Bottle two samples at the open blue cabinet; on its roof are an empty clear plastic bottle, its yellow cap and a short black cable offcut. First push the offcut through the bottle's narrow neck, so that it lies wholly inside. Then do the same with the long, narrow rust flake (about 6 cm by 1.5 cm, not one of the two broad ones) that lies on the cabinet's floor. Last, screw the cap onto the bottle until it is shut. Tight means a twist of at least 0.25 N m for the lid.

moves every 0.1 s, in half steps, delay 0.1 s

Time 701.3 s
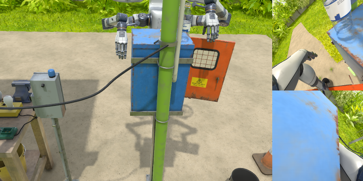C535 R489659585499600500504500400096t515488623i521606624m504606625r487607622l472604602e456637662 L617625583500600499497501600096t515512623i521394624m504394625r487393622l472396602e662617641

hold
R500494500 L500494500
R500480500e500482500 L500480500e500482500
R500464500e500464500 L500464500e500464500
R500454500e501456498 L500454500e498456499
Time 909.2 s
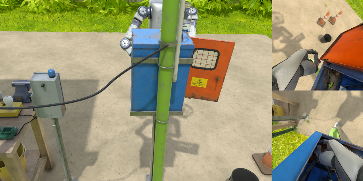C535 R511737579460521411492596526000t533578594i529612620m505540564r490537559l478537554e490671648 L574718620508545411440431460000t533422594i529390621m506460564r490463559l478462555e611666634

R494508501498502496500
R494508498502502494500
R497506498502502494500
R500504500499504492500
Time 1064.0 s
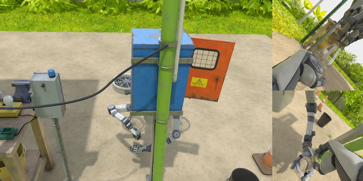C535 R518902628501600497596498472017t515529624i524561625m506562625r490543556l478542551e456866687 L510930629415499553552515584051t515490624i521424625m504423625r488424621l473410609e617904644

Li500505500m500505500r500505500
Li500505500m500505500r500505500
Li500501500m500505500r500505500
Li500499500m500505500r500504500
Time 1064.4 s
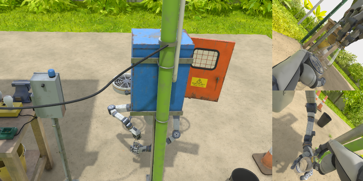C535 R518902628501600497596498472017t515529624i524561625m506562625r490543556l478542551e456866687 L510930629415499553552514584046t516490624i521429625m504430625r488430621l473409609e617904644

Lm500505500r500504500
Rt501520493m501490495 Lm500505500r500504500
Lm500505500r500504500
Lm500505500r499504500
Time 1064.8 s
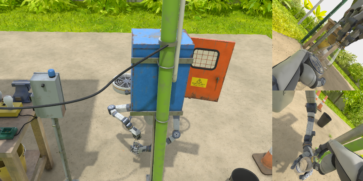C535 R518902628501600497596498472018t515529624i524561625m507562625r490543556l478542551e456866687 L510930629415499553552514584044t515490624i521427625m504436625r488435621l473409609e617904644

Lm500505500r499504500
Lm499505500r500504500
Lm499505500r500505500
Lm500505500r500505500
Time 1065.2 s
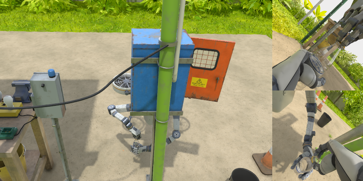C535 R518902628501600497596498472018t515529624i524561625m507563625r490543556l478542551e456866687 L510930629415499553552515584041t515490624i521427625m504441625r488439621l472409609e617904644

Lm500505500r500505500
Lm500505500r500505500
Lm500505500r500505500
Lt500490500i500504499m500500499r500498500l500501500
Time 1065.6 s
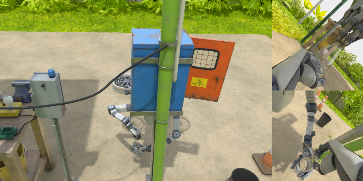C535 R518902628501600497596498472018t515529624i524561625m507563625r490543556l478542551e456866687 L510930629415499553552515584038t515490624i521427625m504446626r487444622l472409609e617904644

Lt500482499i500507499m500501499r500496500
Lt501478497i500509498m501502497
Rt503521493i497489496m499490496 Lt500483498m501505498r500501499
L498500499500500500500t500487498m501505497l500499500
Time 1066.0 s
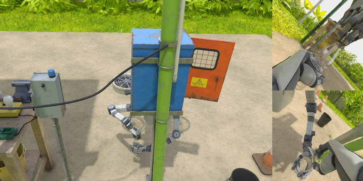C535 R518902628501600497596498472018t515529624i524561625m507563625r490543556l478542551e456866687 L510930629415499553552515584025t516480623i521433624m504447624r488441622l473412610e617904644

hold
Li500503500
hold
Rt502511497i499494498m500495498
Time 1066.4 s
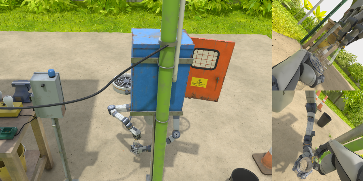C535 R518902628501600497596498472019t515529624i523561625m507563625r490543556l478542551e456866687 L510930629415499553552515584026t516481623i521433624m505448623r488443621l472411609e617904644

Rt499500500i500499500m500499500
Rt500498500i500502500m500502500 Lm500503499l501501500
Rt500496500i500504500m500504500
Rt501491500i500513500m500512500r500499502l500499501
Rt501486500i500516500m500515500r500498506l501498505
Rt501491500i500512500m499511500r500499504l500499503
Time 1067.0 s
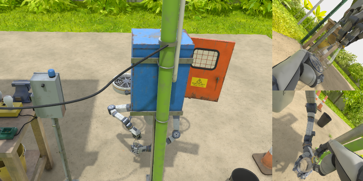C535 R518902628501600497596498472039t515520624i523572626m507574626r490542558l478541552e456866687 L510930629415499553552515584023t516478623i521434624m505448624r488443621l473412609e617904644

Rt500496500m499504500r500497504l501499506
Rr500499505l501499504
Lr500502499
Ri501500500l500500502
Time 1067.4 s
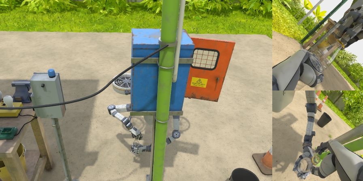C535 R518902628501600497596498472048t515515624i523578625m506578626r490540564l479539558e456866687 L510930629415499553552515584022t516478623i521434624m505448624r488443621l473412609e617904644

Rr500500502l500500501
Rr500500501
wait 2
L502512501
R500498500 L502526501
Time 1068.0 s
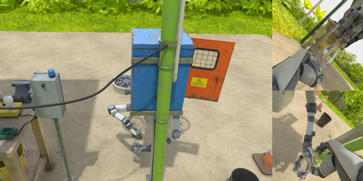C535 R518902628501600497596498472047t515516624i524578625m506578626r490540566l479539559e456866687 L510930629415499553552515584022t516478623i521434624m505448624r488444620l473412609e616904644

R499498502 L500536500
R495498503 L500540500
R484500510500498500500 L499534502
R471500518502496501500 L499524502
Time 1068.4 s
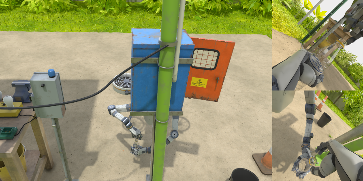C535 R517902629501600497596498472047t515516624i524578625m506578626r490540566l479539559e456868689 L510938629415499553552515584022t516478623i521434624m505448624r487444620l473412609e610906646

R456504527503494502500 L500516500
R444510535503492502500 L500510500i500503499m500502500
R435514541503494502500e527530554
R438516540504496501500
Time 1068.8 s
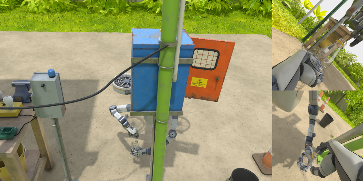C535 R507903635501600499597499477047t515516624i524578625m506578626r490540566l479539559e461876699 L510941629415499553552515584022t516478623i521434624m505447624r487444620l473412609e608906647

R462512526503496502500
hold
R497500500
hold
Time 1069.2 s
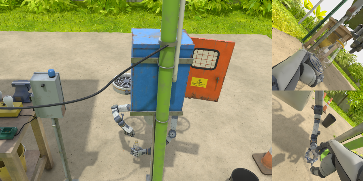C535 R500905640500600500598500479047t515516624i524578625m506578626r490540566l479539559e463877703 L510941629415499553552515584022t516478623i521435623m504447625r487444620l473412609e608906647

hold
Rt500497501i499504501m500496498
Rt500489501i497513501m499480487
Rt500479500i493522500m499471471
Rt500477498i493522498m500472457
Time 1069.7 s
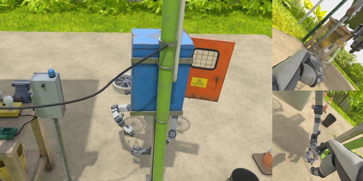C535 R500905639500600500598500479051t515509625i522586627m505565618r490540566l479539559e463877703 L510941629415499553552515584022t516478623i521435623m504447625r487444620l473412609e608906647

Rt500482498i494515497m501485463
Rm501495478
hold
Rm500500497
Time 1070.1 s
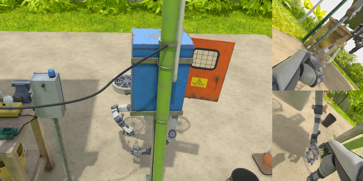C535 R500905639500600500598500479071t515488623i515605624m506544576r490540566l479539559e463877703 L510941629415499553552515584022t516478623i521435623m504447625r487444620l473412609e608906647

R498504503t500510501i500495501
R478518516500492500500t501516501i500489502
R455534531500482500500t500515499i500488501
R441550543500474500500t500512493i500487495
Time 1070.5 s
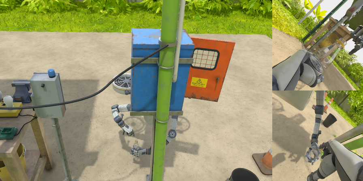C535 R495909643500600500599500486053t515502624i515595626m506544574r490540566l479539559e465879706 L510941629415499553552515584022t516478623i521435623m504447625r487444620l473412609e608906647

R437562548502470501500t500512486i500489491
R443572550502468501500t501511485i501487483 Li500502500m500504498r501502499
R453580547502466501500t501511488i501489486e508496519
R470588542502464501500t501512494i501490491e503496510
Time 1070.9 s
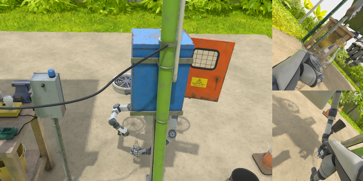C535 R484922652501600500600499506032t516515610i516580613m506544574r490540566l479539559e469880711 L510941629415499553552515584022t516478623i521434624m504448624r488444620l473412609e608906647

R483594538500462500500t501514498i501490498e502502501 L499502502501500498500
R496596535500464500500t501508500i501493500e501506496 L495508506512500491500
R503598532500464500500t500500499i500498499m500500499 L492514514524500486500
R507598531500464500500t500495500i501496500m500499500 L488516519528500484500
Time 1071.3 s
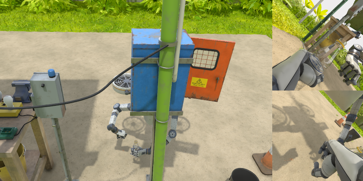C535 R481943661502600502595498533014t517528607i517569608m506544574r490540566l479539559e469881710 L509942630415499553553507585022t516478623i521434624m504448624r488445620l473412609e609906647

R507600531498464499500t500499500i500498500 L488516519528500481500
R507600531500464497500t500500499i501493498m500500499r500501499l500500499 L486516517528500481500
R508598529501466498500t500503500i500497500m500501500r500500501l500500501 L486516517528500481500
R509598527500470500500t500503500i500500501r500500501 L486516517529500482500
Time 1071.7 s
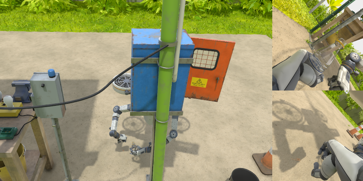C535 R482967668503600503580496559014t517526606i518564606m506543573r490540565l478539559e470887705 L506946635415500553551479583022t516478623i521434624m504448624r488445620l473412609e611906646

R510600526501476498500t500505499i500498500m500500499r500500499l501500500 L488516516529500482500
R508600522501482498500t501503500i500499500m500500501r500501500l501500500 L486516517528500481500t501492500m500502500r499500500
R508596516498486499500t500502499i500496498m500499500r500500499l500500499 L485514519528500481500
R507584513500492500500t500500501i500500501m500500501r500500501 L486514517526500483500
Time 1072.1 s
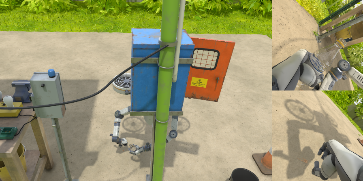C535 R484989673504600503571495571009t517530606i518564607m506543574r490540565l479539559e476897697 L503950638415500552546454576023t516478623i521434624m504447625r488444620l473412609e610904644

R507568511500496500500t500502499i500497499m500500499r500500499 L488516519526500483500
R507554508t500500501i500501501m500501501r500500501 L486516517529500482500m500504498r501501500
R505542504l501500501 L488514516526500483500
R502522501m500500501 L494510508516500490500
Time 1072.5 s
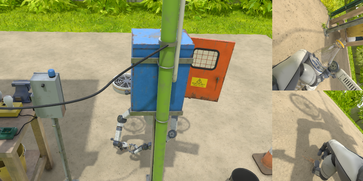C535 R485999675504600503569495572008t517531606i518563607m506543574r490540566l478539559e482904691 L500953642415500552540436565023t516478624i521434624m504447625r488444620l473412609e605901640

R502506501
hold
hold
R501506496499500502500
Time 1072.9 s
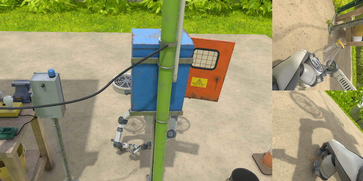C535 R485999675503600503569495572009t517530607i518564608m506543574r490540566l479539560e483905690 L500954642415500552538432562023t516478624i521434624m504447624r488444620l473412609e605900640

R503512492498500503500
R505514494
R502512497
R501508498
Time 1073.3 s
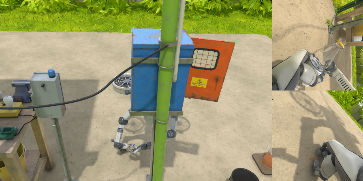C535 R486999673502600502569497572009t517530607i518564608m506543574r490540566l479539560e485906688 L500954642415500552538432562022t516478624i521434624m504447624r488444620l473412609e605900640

hold
L499500502
hold
hold
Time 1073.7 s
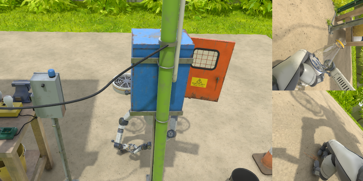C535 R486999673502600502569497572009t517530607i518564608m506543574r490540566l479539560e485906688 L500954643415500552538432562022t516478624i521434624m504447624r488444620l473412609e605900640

R498504499
R498506496
R500508497
R501510498
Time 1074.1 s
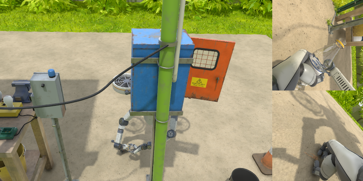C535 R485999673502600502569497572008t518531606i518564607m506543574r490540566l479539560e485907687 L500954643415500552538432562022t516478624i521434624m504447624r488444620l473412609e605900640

R501510498
R501510498t500498501
Rt500498502
R501510498i499499502
Ri499501501
R501510498t500502501i500498501m500500499r500500499l500500499
Rt501504499i501496499m500500497r500500497l500500497
R501504498t501505499
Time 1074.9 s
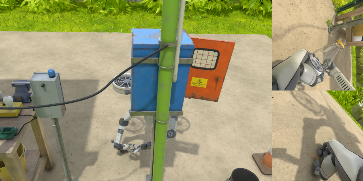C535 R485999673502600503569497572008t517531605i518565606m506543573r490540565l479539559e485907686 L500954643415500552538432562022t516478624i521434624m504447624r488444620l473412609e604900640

R501498498m500500497r500500497
R497496500t500502500i500497500m500500497r500500497l501500497
R494498501t499495502i499503502m500500502r500500502l500500502
R494504501t499494502r500500502l500500502
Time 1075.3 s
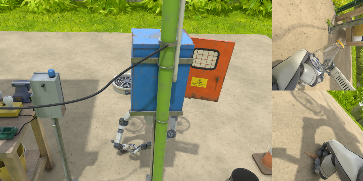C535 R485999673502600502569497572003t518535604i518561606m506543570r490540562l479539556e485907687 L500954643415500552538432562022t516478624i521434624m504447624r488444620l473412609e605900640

R499508502m500499503l500500502
R502508501m500500502r500500502l500500502
Rt500497502
Ri499503502
Rt500496503i499503503m500501501
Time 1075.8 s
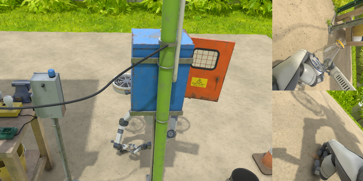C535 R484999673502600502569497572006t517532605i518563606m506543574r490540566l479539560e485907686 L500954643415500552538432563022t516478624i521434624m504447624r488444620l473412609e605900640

R502506501
R503502502i499504503
R502500504t500495503i499504503
R499500504500496500500t500495503i499504503
R495502506500492500500
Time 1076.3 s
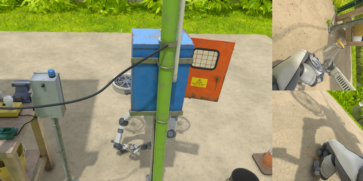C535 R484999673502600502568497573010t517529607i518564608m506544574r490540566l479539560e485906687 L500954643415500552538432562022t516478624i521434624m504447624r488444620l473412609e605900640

R495506506500492500500i499503502
R496510505
Rt501498502
hold
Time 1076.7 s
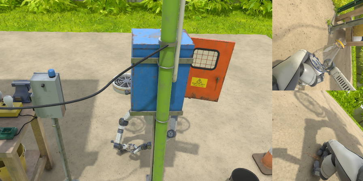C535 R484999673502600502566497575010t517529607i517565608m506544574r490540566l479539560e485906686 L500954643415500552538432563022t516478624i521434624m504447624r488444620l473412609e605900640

hold
hold
R498508506
Rt502498502
Ri500501502
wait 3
R496506505
Rt502498501
Ri499500501
Lt500491498i500502500m500502499r499501500
Ri500500501
hold
R498506503t502499500
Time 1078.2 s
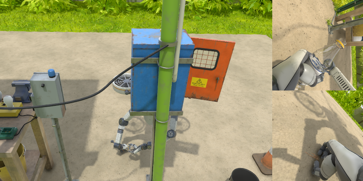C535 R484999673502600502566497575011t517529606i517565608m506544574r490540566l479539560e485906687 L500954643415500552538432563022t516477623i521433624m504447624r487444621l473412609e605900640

R498504503
Rt502500500
Ri500500501
hold
Ri500499501
Rt500501499
Rt499501499
hold
Rt499500501
Rt499500501
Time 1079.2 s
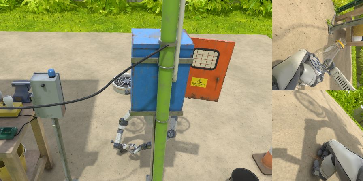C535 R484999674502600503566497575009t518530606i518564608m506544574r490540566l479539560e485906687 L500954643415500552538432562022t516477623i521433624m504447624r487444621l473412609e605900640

hold
hold
hold
Ri500500501
hold
hold
R499502502
hold
hold
Ri500501501
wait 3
R499502502
hold
hold
Rt500498500i499503501
R500504500
hold
Ri499503501
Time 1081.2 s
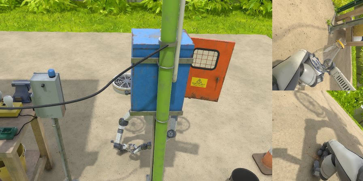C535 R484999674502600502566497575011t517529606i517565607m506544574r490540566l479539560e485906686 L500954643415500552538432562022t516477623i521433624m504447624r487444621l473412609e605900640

hold
Rt500499501
Rt500504501i500497501
Ri500496501
hold
Rt500503500i501495500
Ri501495500
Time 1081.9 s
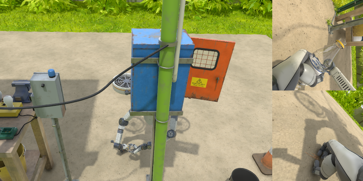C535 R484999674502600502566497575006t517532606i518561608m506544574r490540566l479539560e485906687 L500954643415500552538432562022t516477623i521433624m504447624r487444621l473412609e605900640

Rt500503500i501495500
Rt500497500i500495500
Ri500495500
Ri500495500
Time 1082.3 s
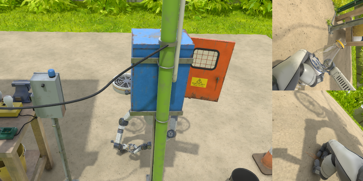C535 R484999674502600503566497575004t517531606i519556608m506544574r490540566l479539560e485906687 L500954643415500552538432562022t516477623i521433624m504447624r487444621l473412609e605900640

Ri500496500
Ri500495500
Ri500499500
Rt500503499i500498499m500500498r500500499l500500499 Lr501502499
Rt501504499i501497498m500500497r500500497l500500497
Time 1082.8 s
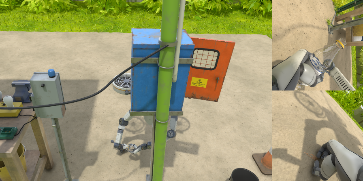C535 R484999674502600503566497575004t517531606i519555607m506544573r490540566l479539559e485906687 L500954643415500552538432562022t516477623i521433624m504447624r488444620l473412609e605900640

Rm500500497l501500497
Rm500500497r500500497
Rm500500497r500500497l501501498
Rt500501499m500500497l500500498
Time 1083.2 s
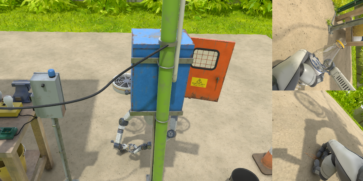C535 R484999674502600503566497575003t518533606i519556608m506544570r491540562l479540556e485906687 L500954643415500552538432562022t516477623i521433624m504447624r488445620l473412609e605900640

Rm500500497r500500497l500500498
Rm500500497l500500498
Rr499501498
Rl500501499
Rr499502500
hold
R500502500m500500501
R500500500
